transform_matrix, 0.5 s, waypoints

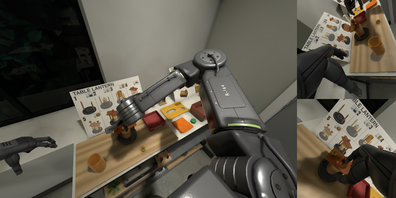R 430 -77 188, -2 1 -100, 100 6 -2, 21, tips 13 16 105, 13 62 106, 5 36 62, -8 34 55, -18 33 50. L 439 235 206, 0 0 -100, -53 85 0, 81, tips 13 11 103, 20 -89 104, 5 -90 105, -9 -34 55, -18 -33 50. Base. Camera 128 -41 591, 67 -37 -64, -49 -87 0
right matrix: -0.057 0.998 -0.023 0.430 0.998 0.058 0.008 -0.077 0.009 -0.023 -1.000 0.188; gripper: 0.021; thumb: 0.013 0.016 0.105; index: 0.013 0.062 0.106; middle: 0.005 0.036 0.062; ring: -0.008 0.034 0.055; little: -0.018 0.033 0.050
left matrix: -0.850 -0.527 -0.002 0.439 -0.527 0.850 0.002 0.235 0.001 0.003 -1.000 0.206; gripper: 0.081; thumb: 0.013 0.011 0.103; index: 0.020 -0.089 0.104; middle: 0.005 -0.090 0.105; ring: -0.009 -0.034 0.055; little: -0.018 -0.033 0.050
base: 0.000 0.000 0.000

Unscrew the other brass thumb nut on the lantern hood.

right matrix: 0.855 0.519 0.001 0.482 0.519 -0.855 -0.002 -0.037 0.000 0.002 -1.000 0.181; index: 0.013 0.063 0.106; ring: -0.008 0.034 0.054
left matrix: -0.850 -0.526 -0.002 0.439 -0.526 0.850 -0.001 0.236 0.002 0.000 -1.000 0.206; thumb: 0.013 0.010 0.103
